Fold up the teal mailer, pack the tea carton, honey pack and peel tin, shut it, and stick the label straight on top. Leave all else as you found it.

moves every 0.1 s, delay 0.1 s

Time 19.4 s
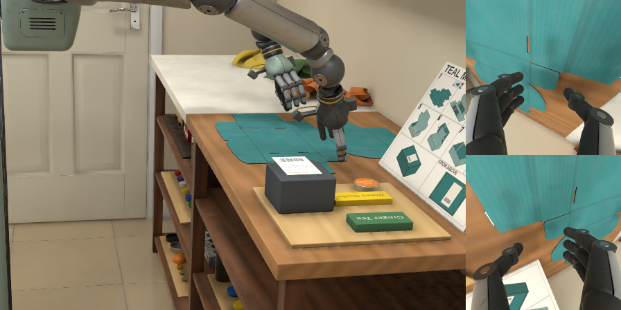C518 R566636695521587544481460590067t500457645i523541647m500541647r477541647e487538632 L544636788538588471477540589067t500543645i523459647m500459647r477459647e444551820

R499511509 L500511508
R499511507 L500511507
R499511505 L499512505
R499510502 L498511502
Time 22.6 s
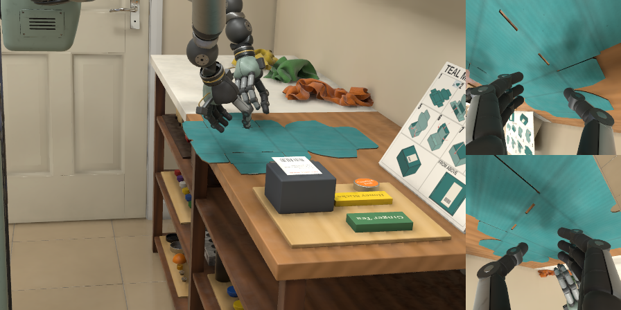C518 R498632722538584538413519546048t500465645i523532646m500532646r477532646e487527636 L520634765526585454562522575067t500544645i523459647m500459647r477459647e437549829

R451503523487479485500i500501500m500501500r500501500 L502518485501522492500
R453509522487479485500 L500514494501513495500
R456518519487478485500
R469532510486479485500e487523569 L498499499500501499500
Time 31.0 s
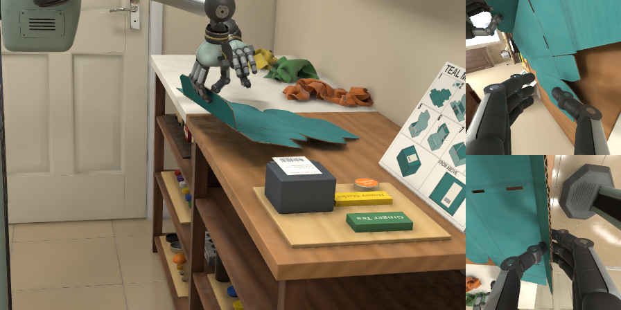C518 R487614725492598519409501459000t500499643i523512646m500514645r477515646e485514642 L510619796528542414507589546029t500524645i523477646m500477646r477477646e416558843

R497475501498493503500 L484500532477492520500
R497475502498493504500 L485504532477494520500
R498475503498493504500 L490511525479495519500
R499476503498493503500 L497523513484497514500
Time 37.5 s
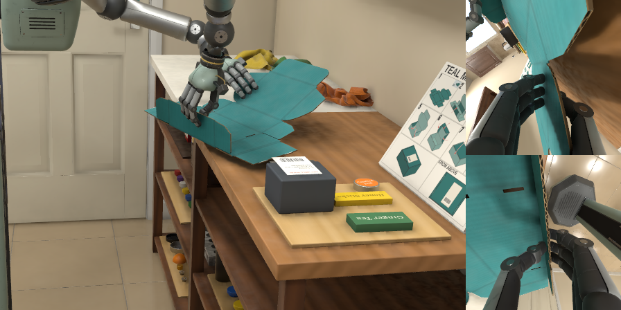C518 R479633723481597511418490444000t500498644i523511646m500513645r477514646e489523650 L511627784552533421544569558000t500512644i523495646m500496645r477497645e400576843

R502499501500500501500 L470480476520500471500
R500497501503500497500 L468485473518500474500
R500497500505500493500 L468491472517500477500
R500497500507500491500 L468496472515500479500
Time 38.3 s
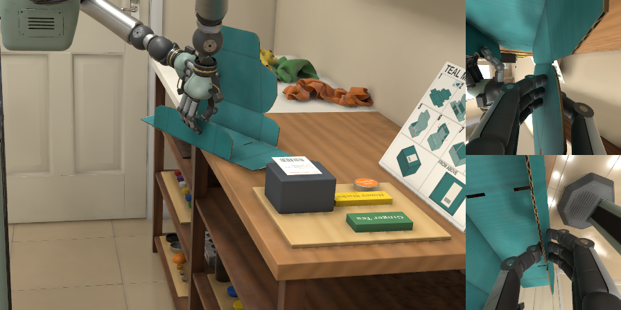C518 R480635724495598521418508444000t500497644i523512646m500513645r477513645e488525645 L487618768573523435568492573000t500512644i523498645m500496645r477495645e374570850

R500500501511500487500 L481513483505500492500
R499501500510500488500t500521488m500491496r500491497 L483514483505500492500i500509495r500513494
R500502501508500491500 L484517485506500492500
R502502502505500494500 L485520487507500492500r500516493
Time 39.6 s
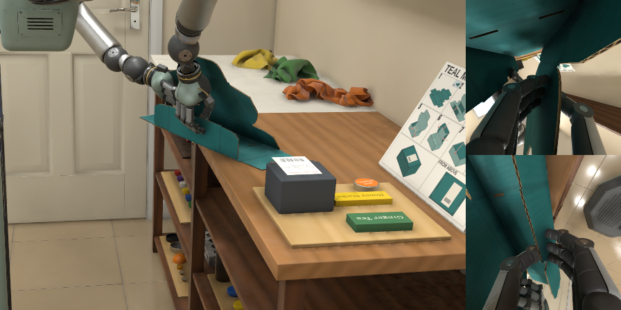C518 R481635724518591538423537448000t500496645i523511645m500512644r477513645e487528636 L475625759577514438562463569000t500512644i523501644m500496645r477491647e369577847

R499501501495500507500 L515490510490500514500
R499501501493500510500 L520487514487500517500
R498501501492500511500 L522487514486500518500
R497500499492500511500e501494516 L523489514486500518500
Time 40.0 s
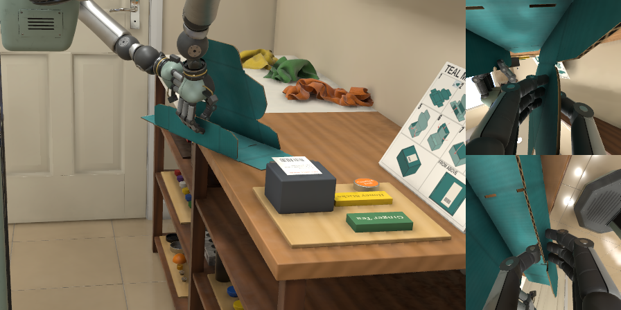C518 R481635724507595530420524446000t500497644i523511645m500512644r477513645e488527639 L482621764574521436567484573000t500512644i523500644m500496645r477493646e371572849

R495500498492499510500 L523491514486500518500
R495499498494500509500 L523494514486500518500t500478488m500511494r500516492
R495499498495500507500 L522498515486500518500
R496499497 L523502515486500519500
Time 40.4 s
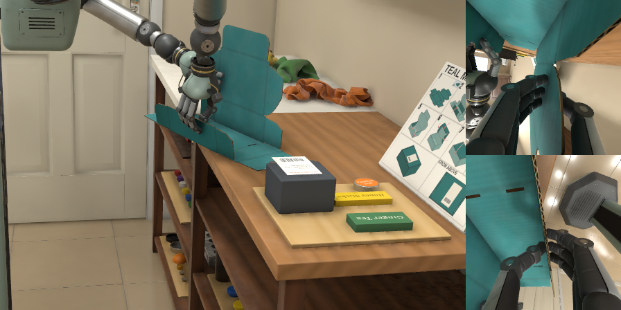C518 R480635723493598521417506444000t500498643i523511646m500513644r477514645e488525644 L493617771568527432567515573000t500512644i523499645m500496645r477494646e377570850

R496500497t500519488r500489496 L523505515486500519500
R496500497501500499500 L522506515486500518500
R497500497 L519507513488500517500t500483492i500506497m500508496r500511495
L511505507493500511500t500494498i500502499m500503499r500504499
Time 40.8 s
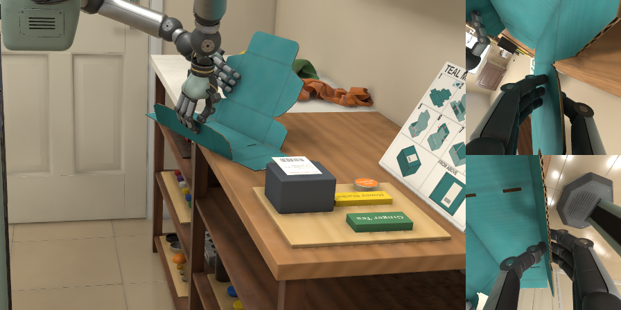C518 R478635723492598520418505444000t500498643i523511646m500513645r477515646e488525645 L503620778559531426558547566000t500512644i523498645m500496645r477494645e386573848

L503501502t500501500i500501500m500499500r500499500
Li500499500
Lm500499500r500499500
Lt500500499i500499500m500499500r500499500
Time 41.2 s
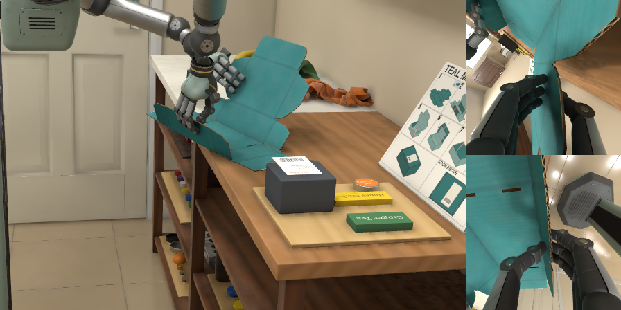C518 R478635723492598520418505444000t500498643i523511646m500513645r477515646e488525644 L504621779557532424555553564002t500514645i523497645m500495645r477493646e390574847

Lt500502500i500497500m500497500r500497500
Lt500507500i500490501m500491501r500491500
Lt500512500i500484501m500486501r500488500
Rt500518490i500487494m500489496r500488496 Lt500513500i500484501m500486501r500488501
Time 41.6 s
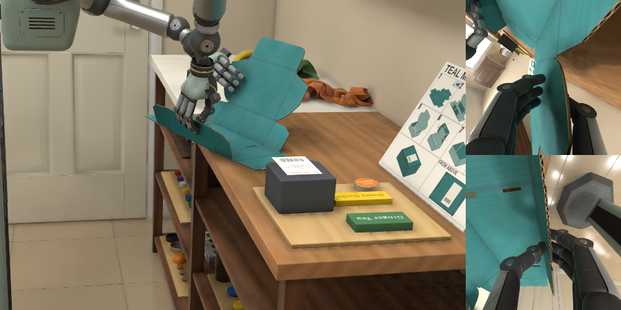C518 R478635722492598520418505444000t500498643i523511646m500513645r477515646e488525644 L505621779557532425555553564010t500518645i523492646m500490646r477488646e390574847

R499499499 Lt500507500
Li500494500
Li500497500m500497500r500498500
hold
Lm500499500
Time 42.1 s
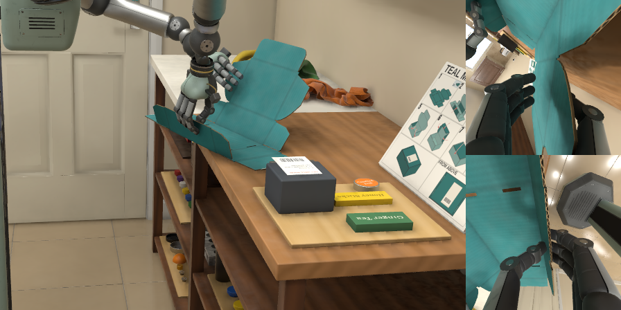C518 R478635722492598520418505444000t500498643i523511646m500513645r477515646e488525644 L504621779557532425555553564032t500527645i523478646m500477647r477478647e390574847

hold
L498499500t500503500i500497500m500497500r500497500
L491497509t500507500i500493500m500494500r500493500
L483495519t500510500i500490500m500491500r500490500
L480494523t500511500i500489500m500489500r500489500
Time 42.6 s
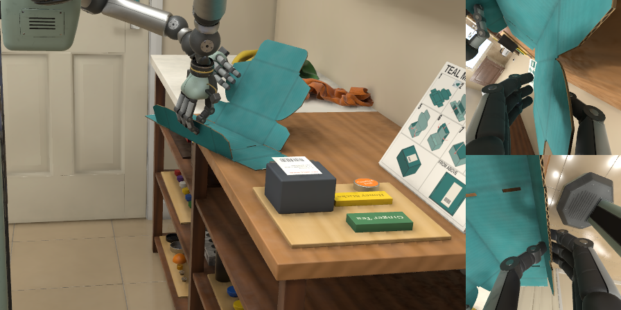C518 R478635722492598520418505444000t500498643i523511646m500513645r477515646e488525644 L502621782557533425555553565039t500530645i523474646m500473647r477473647e388573847

L480493524t500510500i500490500m500490500r500490500
L480493523t500506500
L481494521t500502500
L488497512
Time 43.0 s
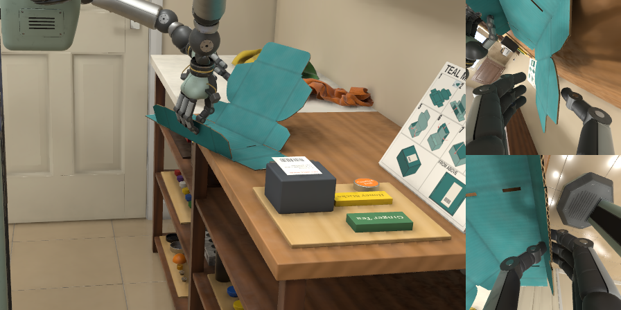C518 R478635723492598520418505444000t500498643i523511646m500513645r477515646e488525644 L494618794557532425555553565059t500540645i523463646m500463647r477463647e380566851

L496498503
L500499499
Rr500487495
hold
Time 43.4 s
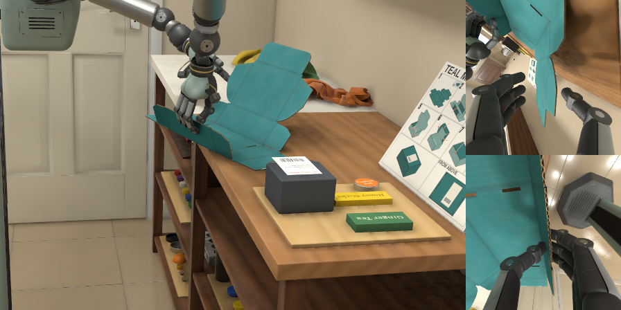C518 R478635722492598520418505444000t500498643i523511646m500513645r477515646e488525644 L492618796557532425555553564060t500540645i523462646m500462647r477462647e377564852

hold
hold
L500500499
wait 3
R499500499 L499499499
Re500498502 Le503498500
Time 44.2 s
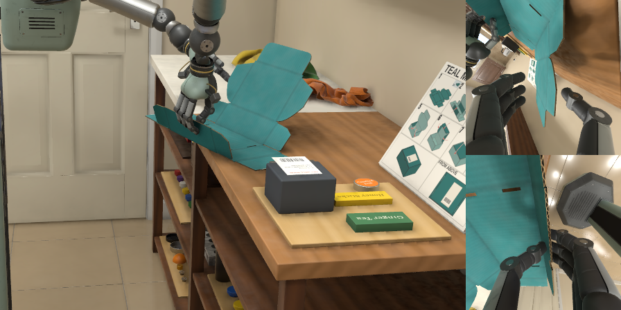C518 R478635722492598520418505444000t500498643i523511646m500513645r477515646e488525644 L493618796557532425555553564060t500540645i523462646m500462647r477462647e378564852

Re501497503 L499500499e504496499
Re502496503 Le505495498
R499501498e502496504 Le505494497
R499501498e502496505 Le506493496
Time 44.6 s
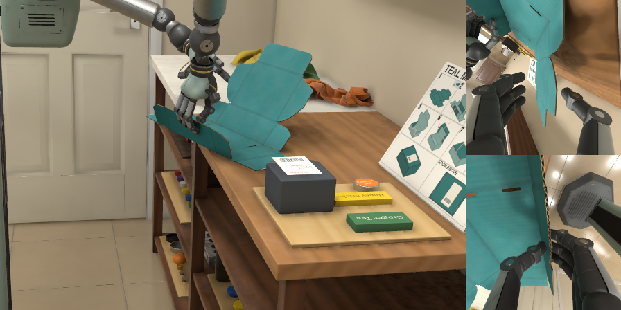C518 R478635723492598520418505444000t500498643i523511646m500513645r477515646e489523645 L493618796557532425555553564060t500540645i523462646m500462647r477462647e378562852

Re502495505 Le506491496
Re501495505 Le506491496
Re501495505 Le506492496
Re501495504 L500499499e506492496
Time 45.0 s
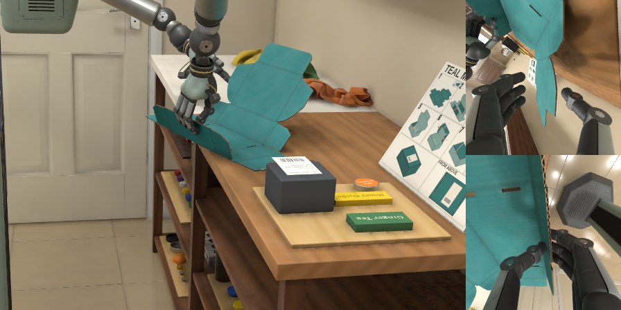C518 R478636723492598520418505443000t500498643i523511646m500513645r477515646e489521647 L492618796557532424555553564060t500540645i523462646m500462647r477462647e380558850

R500499499e501495504 Le506493496
Re500496503 Le505495497
Re500498502 Le503497498
L499497499
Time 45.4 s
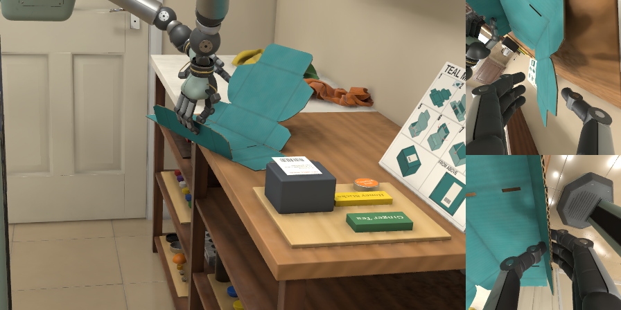C518 R478636722492598520418505443000t500498643i523511646m500513645r477515646e490519649 L493618796557532425555553564060t500540645i523462646m500462647r477462647e382554848

hold
hold
hold
L488509498511503499500
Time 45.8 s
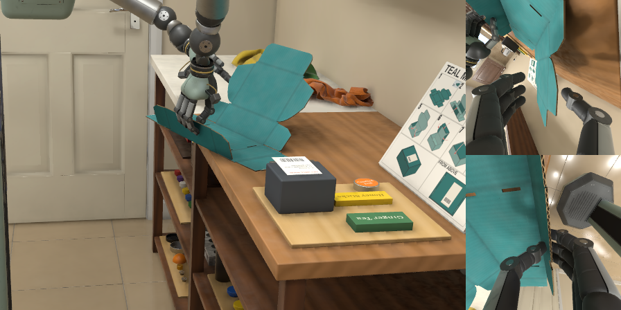C518 R478636723492598520418505444000t500498643i523511646m500513645r477515646e490519649 L493618796557532425555553564060t500540645i523462646m500462647r477462647e382554849

L477520497522507497500
L473524497525509497500
L474526495525510498500
L485526489524511499500
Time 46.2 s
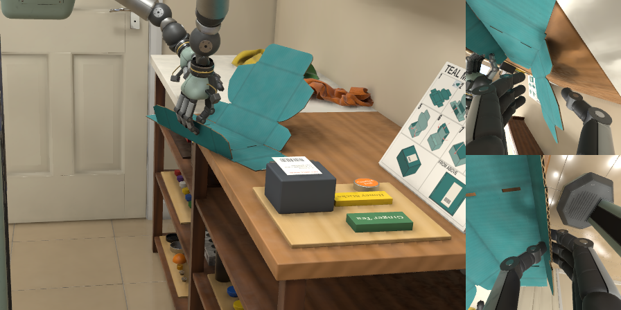C518 R478636723492598520418505444000t500498643i523511646m500513645r477515646e490519649 L483627796552551431564530571060t500540645i523462646m500462647r477462647e380550850

Rt500517490r500486494 L498526482524512500500
L510524476523513501500
R500499498 L515519475521513501500
L504506482514508501500
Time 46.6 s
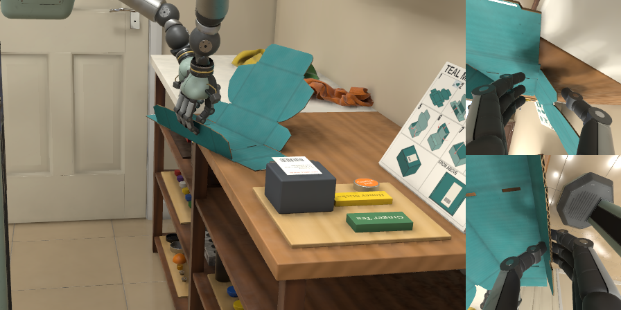C518 R478635722492598520418505444000t500498643i523511646m500513645r477514646e490518648 L484640787539574446579502561060t500540645i523462646m500462647r477462647e391554848

L489494489505503500500
L479493488
L477496483
L480498477
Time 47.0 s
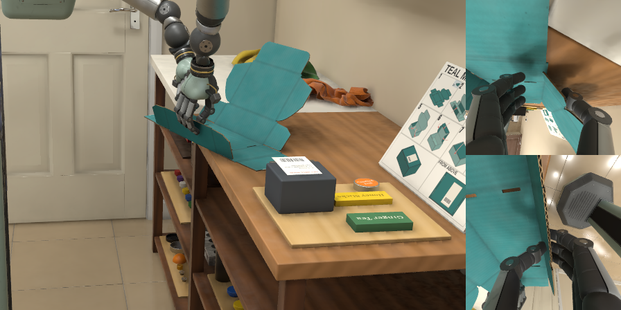C518 R478635722492598520418505443000t500498643i523511646m500513645r477515646e490518648 L478639783538577448581499559060t500540645i523462646m500462647r477462647e389552848

L485498474
L492493473
L499489473
L506489473
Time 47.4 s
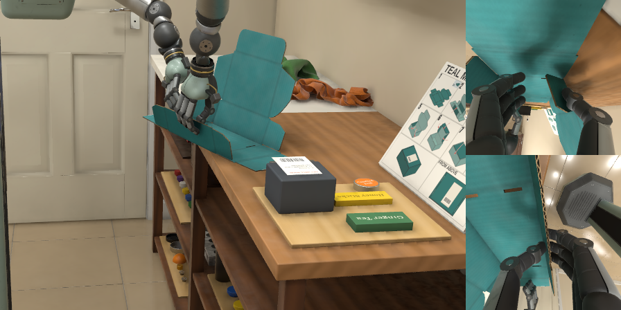C518 R478635722492598520418505443000t500498643i523511646m500513645r477514646e490518648 L473637773538576448581500559061t500541645i523462646m500462647r477462647e386553849

L512493474
L517497476e525510490
L521501480t500498500
L523505485
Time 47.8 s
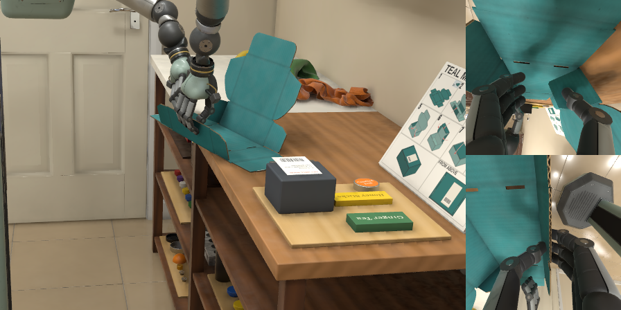C518 R478635722492598520417505444000t500498643i523512646m500513645r477513645e490518649 L478635762538576448581500559060t500540645i523462646m500462647r477462647e393557845

L524509490
L525508497
L523505502
L514501503
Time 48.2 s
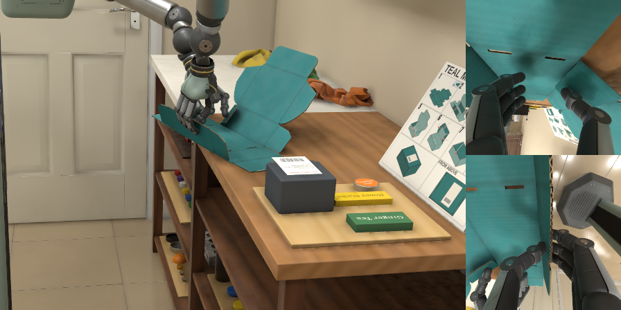C518 R478635722492598520417505444000t500498643i523512646m500513645r477513645e490518649 L489638759538576448581500559059t500538645i523462646m500462647r477462647e403561840

L501498501
L478491504t500501500
L458486508t500502500
L451491516
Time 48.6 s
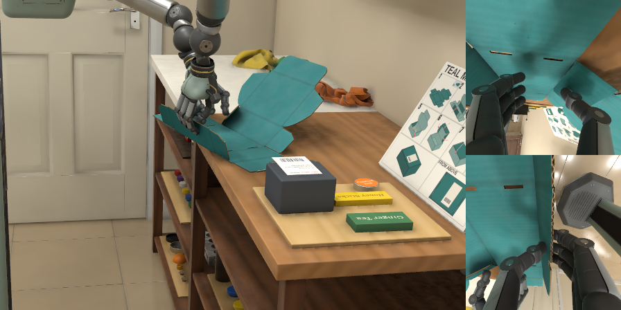C518 R478635722492598520417505444000t500498643i523512646m500513645r477513645e490518649 L486636761538577448581500559059t500538645i523462646m500462647r477462647e402561841

R498499500 L453499525t500501500
L455506530
L458510532
Rt500517491m500489495r500488495 L459511532
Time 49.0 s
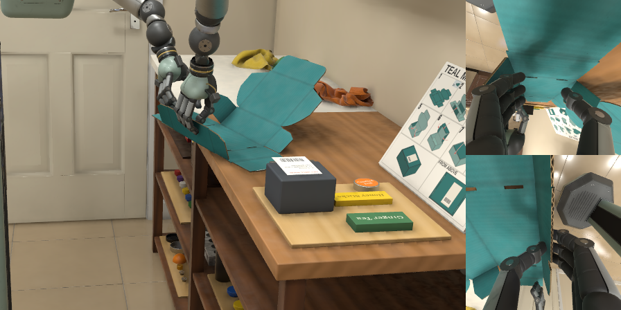C518 R478635722493598520418505444000t500498643i523512646m500513645r477513645e490518649 L466637773538576448581500559060t500539645i523462646m500462647r477462647e384551849

L459510529
L461506505
L466502480
L478500467
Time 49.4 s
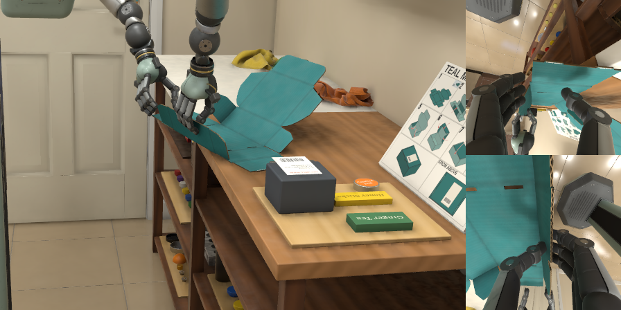C518 R478635723492598520418505444000t500498644i523512646m500513645r477513646e490518649 L449640781538576448581500559060t500539645i523462646m500462647r477462647e370542853

L493499463
L507499469
L515499478
L511499489
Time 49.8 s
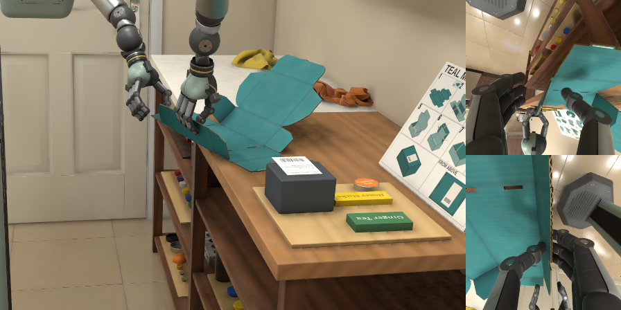C518 R478635722492598520418505444000t500498644i523512646m500513645r477513646e490518649 L448640766538576448581500559060t500539645i523462646m500462647r477462647e373548851

L503499496
hold
hold
hold
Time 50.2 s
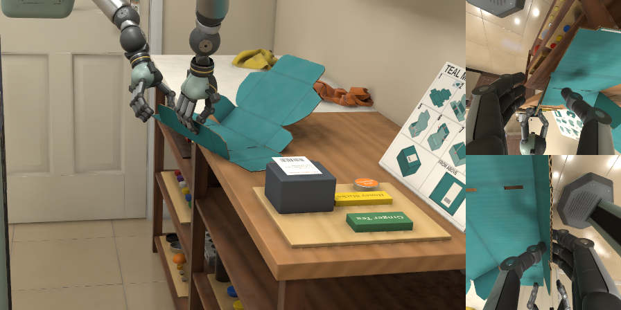C518 R478635723492598520418505444000t500498644i523512646m500513645r477513646e490518649 L449640766538576448581500559060t500539645i523462646m500462647r477462647e374549850

hold
R499500498
hold
R499499498
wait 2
R499500499500497500500 L504497505
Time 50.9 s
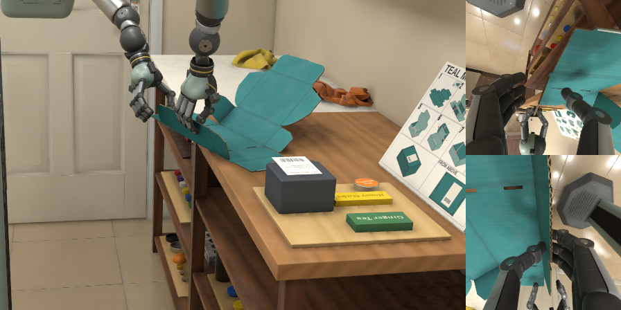C518 R478635722492598520418505444000t500498644i523512646m500513645r477513646e490518649 L449640766538576448581500559060t500539645i523462646m500462647r477462647e374549850

R500500499500494500500 L509494512
R500499499500489500500e501505499 L514495514
R499499499500486500500 L517498513e510499501
R499500498500486500500e500503502 L521499509
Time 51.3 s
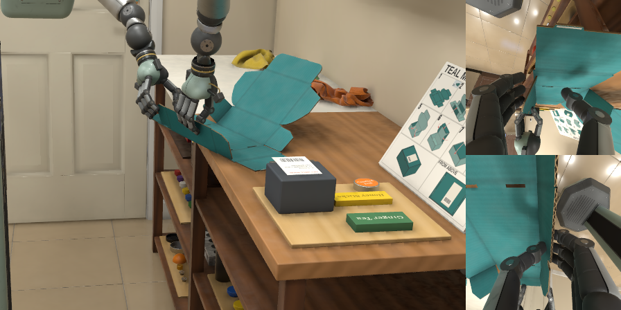C518 R478635722490598519425505434000t500498644i523513646m500513645r477512645e490519649 L454639771538576448581500559060t500539645i523462646m500462647r477461647e375548851

R500499499501488500500t500517491i500483493r500491496 L524499507r500502500
Ri500481492r500493496 L525499501r500503500
R499499499500500500500 L527498495r500504500
R498499499500506500500 L526498488501501500500
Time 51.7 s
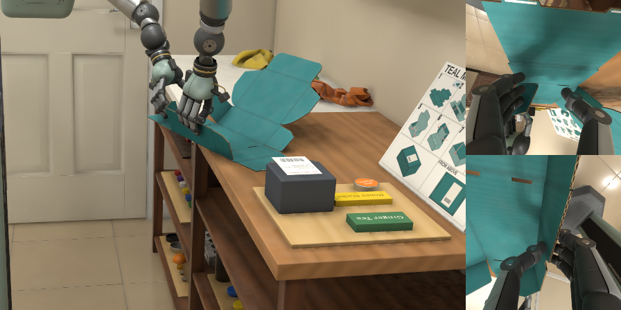C518 R478635722488598518433505426000t500497644i523515647m500513645r477510645e490519649 L465639772538576448581500559060t500539645i523462646m500462647r477460647e381550850

R498499499501510501500 L524499482501504500500
R498499498501512501500 L520499476500507500500r500504499
R499499499500512500500 L516499471500510500500
R499500499500510500500 L509499468500512500500
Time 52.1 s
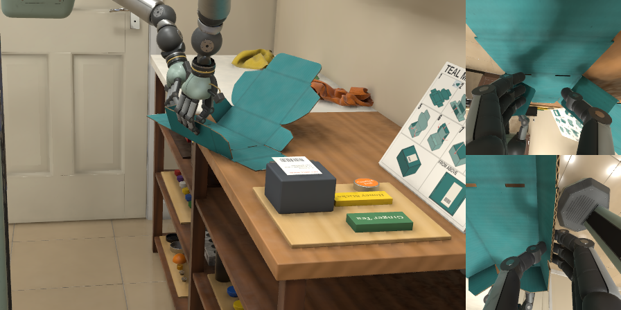C518 R478635722491598520422505437000t500497644i523512646m500513645r477513645e490521647 L474639764534576445585500552060t500539645i523462646m500462647r477464646e391556846

R499500499500506500500i500485493r500489496 L503499467500512500500
R499499499500503500500 L496499470501509500500r500498501
L492499475501506500500
L493499485500504500500r500497501
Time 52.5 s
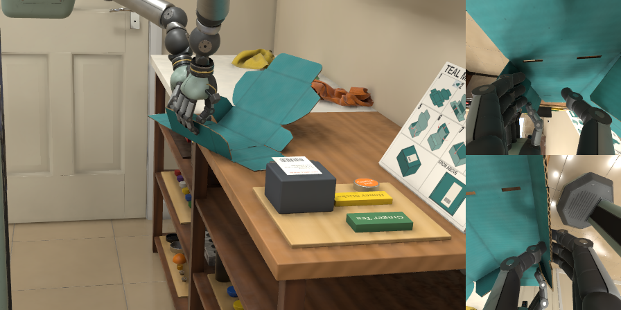C518 R478635722492598520417505444000t500498644i523510646m500513645r477515646e490522646 L474639750524577441593500537059t500539645i523462646m500463647r477465646e402562840

Ri500487494m500488495r500486494 L497500496500501500500r500496500
L503500510500497500500r500496500
L506497519500494500500r500495500
L506480516
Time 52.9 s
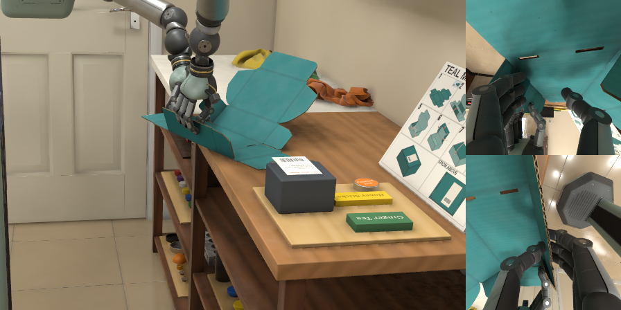C518 R478635722492598521418505444000t500497644i523510646m500513645r477515646e490522646 L475638752525577441592500539060t500539645i523462646m500462647r477463646e402562840

L502462508
L494459508
L486463514499498501500r500501500
L475478522490487506500
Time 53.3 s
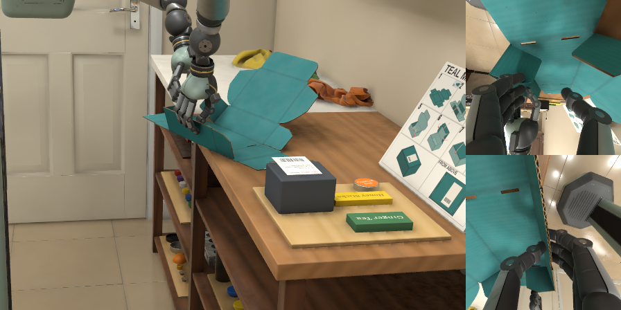C518 R478635722492598520418505444000t500497644i523510646m500513645r477515645e490522646 L475624757527577441591500541060t500539645i523462646m500462647r477460647e399555844

L468491529481476510500
L464500532476472513500
L464503532474473514500
L466508532473475514500
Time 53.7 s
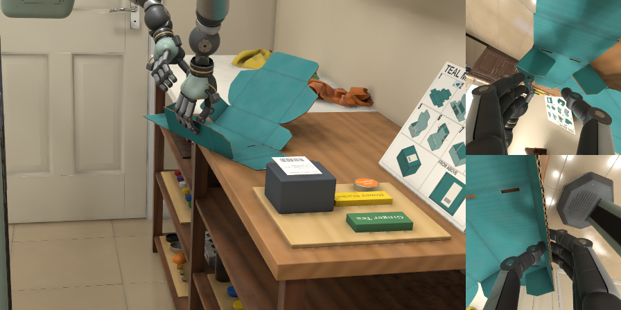C518 R478635722492598520418505444000t500497644i523510646m500513645r477515645e490522646 L462620770536565433570529566060t500539645i523462646m500462647r477461647e378544852

L468513532472476515500
L471517531472478516500
L471522532471479517500
L473524530470481517500
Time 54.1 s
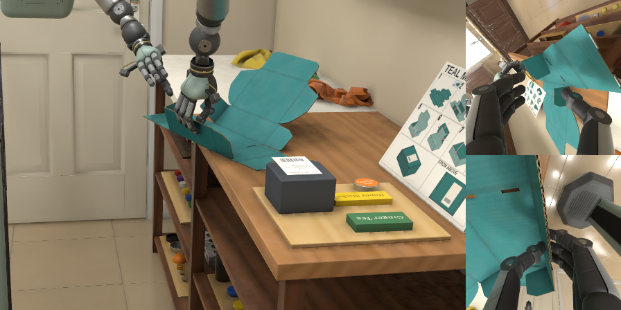C518 R478635722492598520417505444000t500497644i523510646m500513645r477515645e490522646 L449626785547546425532570564060t500539645i523462646m500462647r477461647e364535854

L473527529469483518500
L478533523468485518500e503537491
L484540515470487517500
L492544506481493510500
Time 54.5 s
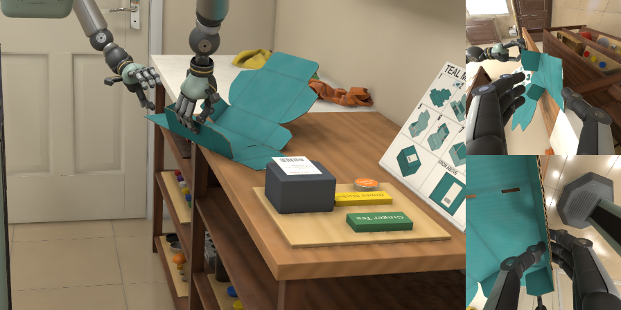C518 R478635722492598520418505444000t500497644i523510646m500513645r477515645e490522646 L440638797556526421495596528060t500539645i523462646m500462647r477461647e362543851

L497546500493497503500
L502545497
L502542497
L501526498
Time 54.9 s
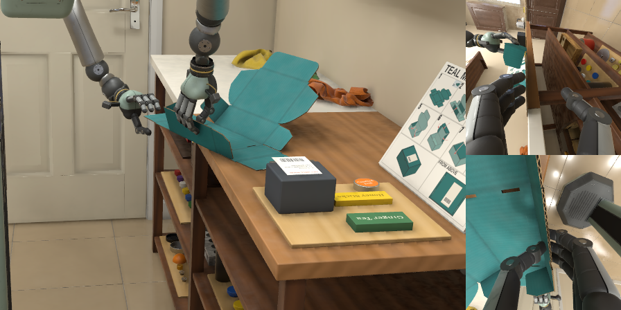C518 R478635722492598520417505444000t500497644i523510646m500513645r477515645e490522646 L439658798558520421488598516060t500539645i523462646m500462647r477461647e365564843

L500508499501500501500
hold
hold
hold
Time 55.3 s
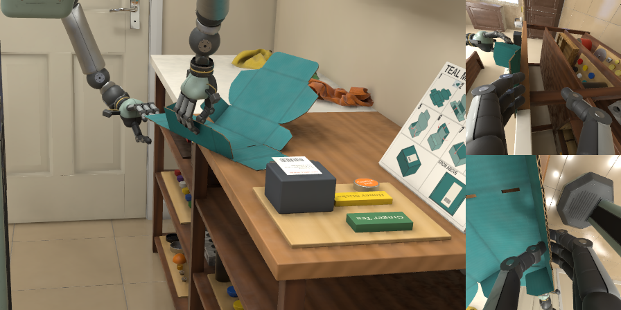C518 R478635722492598520418505444000t500497644i523510646m500513645r477515645e490522646 L439663798558521421488598517060t500539645i523462646m500462647r477461647e367570839

hold
L500499499
hold
Rt500518490i500488494r500487495 L500499499
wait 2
L499499495500499500500
L500499491
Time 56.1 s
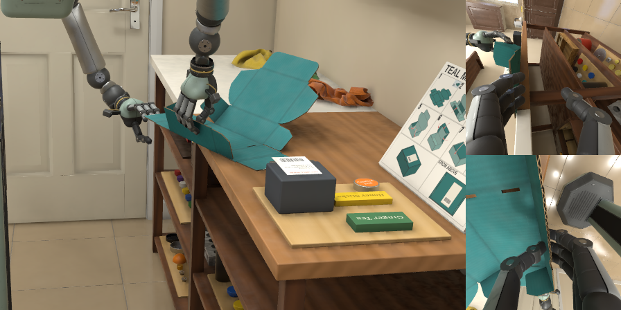C518 R478635722492598520417505444000t500497644i523510646m500513645r477515645e490522646 L439663798558521421488598517060t500539645i523462646m500462647r477461647e367569839

L504499487500499500500
L509498484
L512497483
L512494485
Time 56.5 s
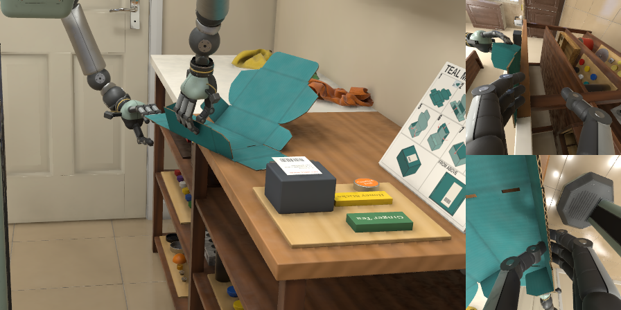C518 R478635722492598520417505444000t500497644i523510646m500513645r477515645e490522646 L442662792559521422487598516060t500539645i523462646m500462647r477461647e367570839

L507482489
L503470494
L502466496
L503466494
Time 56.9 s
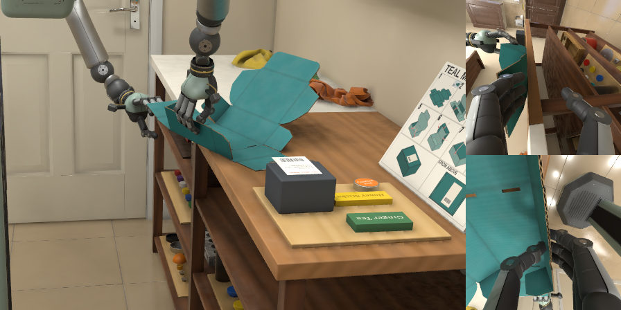C518 R478635722492598520417505444000t500497644i523510646m500513645r477515645e490522646 L445654788559521422487598517060t500539645i523462646m500462647r477462647e367565842

L507467489500500499500
L511468485
L513469482
L514471480
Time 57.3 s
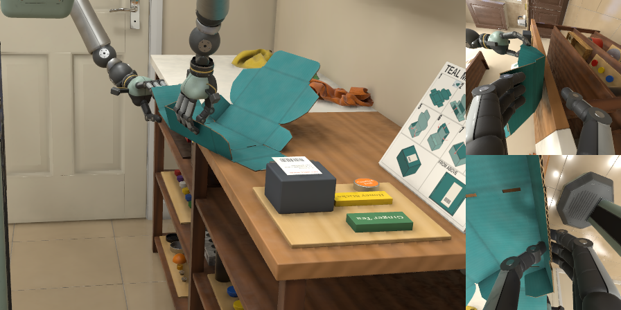C518 R478635722492598520417505444000t500497644i523510646m500513645r477514645e490522646 L449640783559521422488598517060t500539645i523463646m500462647r477462647e365556847

L515475479
L516478479e508496503
Rr500488496 L517482478i500499501
L518485477m500499500
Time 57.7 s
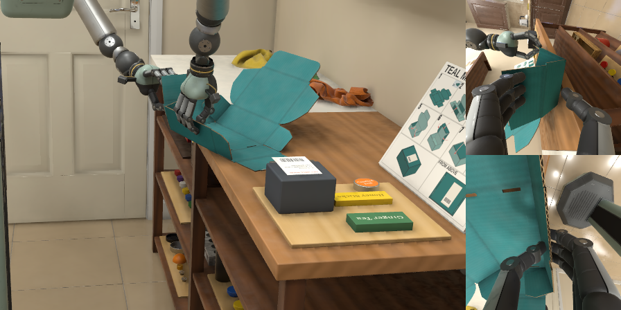C518 R478635722492598520417505444000t500497644i523510646m500513645r477514645e490522646 L455629774559521422488598517059t500539645i523463646m500463647r477462647e366552849

L517489477502500502500
L516491479504500504500i500498500
L513494482505500504500
L510497485504500503500
